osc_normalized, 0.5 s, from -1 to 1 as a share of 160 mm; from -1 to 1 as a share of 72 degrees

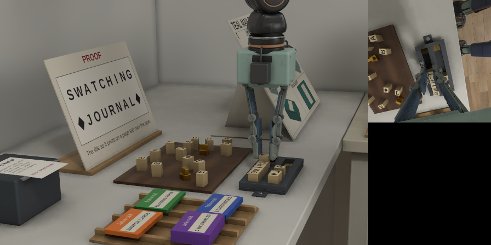R 378 126 53, 0 0 -100, -99 -14 0, 17. Camera -37 1144 377, 49 -84 -24, -87 -49 -3

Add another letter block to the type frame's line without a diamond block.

[0.000, 0.007, -0.057, 0.000, 0.000, 0.000, 0.84]
